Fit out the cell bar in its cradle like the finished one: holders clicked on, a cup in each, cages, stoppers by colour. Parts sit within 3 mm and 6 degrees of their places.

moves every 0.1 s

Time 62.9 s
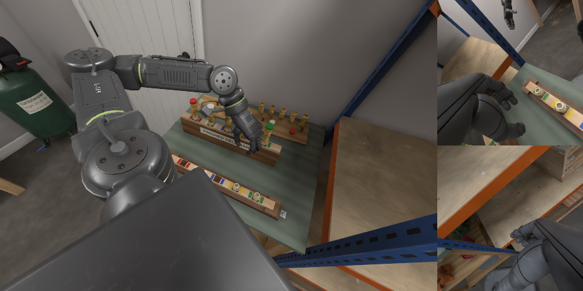C553 R594618195437548561574561528081t513490603i518589604m503590605r489590602l476588586e547566116 L522594325500600499423500563027t513481605i520441606m505441605r492467555l482467550e432547339 E553553

L513466556500478500500
L514471559500478500500
L515478562500479500500
L515484564501479500500
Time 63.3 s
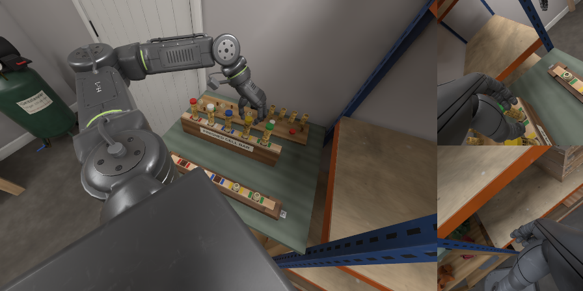C553 R594618195437548561574561528081t513490603i518589604m503590605r489590602l476588586e547566116 L527585345500600499409500542027t512481605i520441606m505441605r492467555l482467550e435546340 E553553

L516493565501478500500
L515502565501478500500
L515512564501478500500
Re500500500 L515520562501478500500e523499511
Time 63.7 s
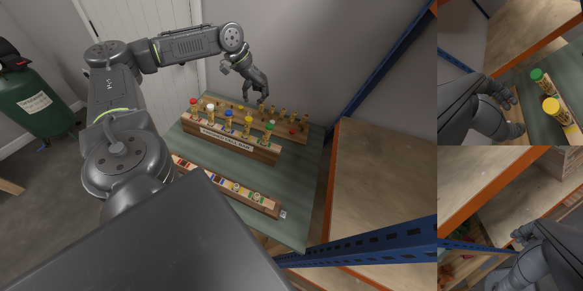C553 R594618195437548561574562528081t513490603i518589604m503590605r489590602l476588586e546566116 L532586367500600499402500518027t513481605i520441606m505441605r492467555l482467550e441546344 E553553

L514528560501478500500
L514533558502478500500
L513538555502478500500
L512541552502479500500
